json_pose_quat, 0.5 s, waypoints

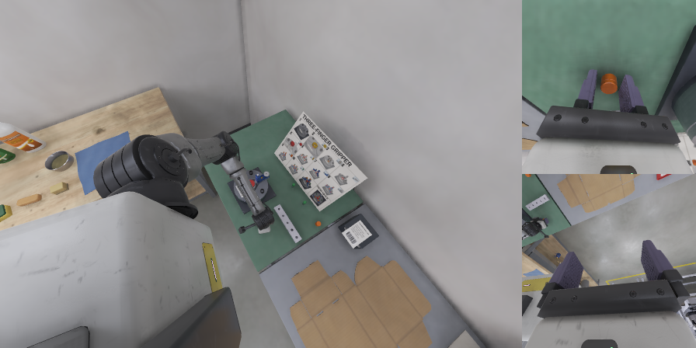R 318 -408 697, 0 0 -100, 0 -100 0, 94. L 230 169 19, 0 0 -100, 16 99 0, 37. Base. Head 70 66. Camera 180 56 917, 14 38 -91, 94 -34 0
{"right": {"position": [0.318, -0.408, 0.697], "rotation": [0.000, -1.000, 0.000, 0.000], "gripper": 0.094}, "left": {"position": [0.230, 0.169, 0.019], "rotation": [0.002, -0.079, -0.997, 0.000], "gripper": 0.037}, "base": [0.000, 0.000, 0.000], "head": [1.222, 1.151]}

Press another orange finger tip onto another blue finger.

{"left": {"position": [0.230, 0.170, 0.018], "rotation": [0.001, -0.084, -0.996, 0.001], "gripper": 0.009}}
